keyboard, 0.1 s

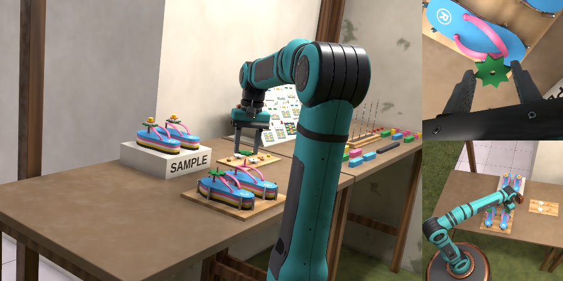R 150 394 1489, 0 100 0, -99 0 -12, 48. Camera 526, 3 25 97, 99 -11 0

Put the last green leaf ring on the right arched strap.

> f1 x10
